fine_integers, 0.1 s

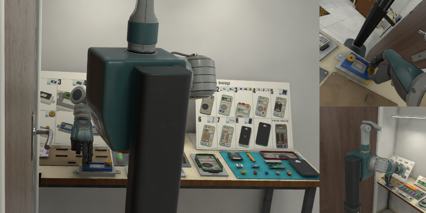R 508 -2 45, -3 0 -100, -98 22 3, 16, tips 13 28 125, 24 59 126, 6 61 125, -10 43 56, -22 42 51. Base. Camera -1098 444 768, 88 -39 -29, -38 -92 9
50830,-212,4528,19499,-24311,-290,1646,1320,2843,12463,2427,5870,12584,644,6109,12474,-1004,4344,5573,-2185,4155,5099,0,0,0

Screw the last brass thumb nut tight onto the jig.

50564,-211,4471,13092,-28416,-466,194,1702,5062,11765,2188,4795,12208,610,5407,12194,-1018,4312,5564,-2117,4075,5160,-23,-18,-3
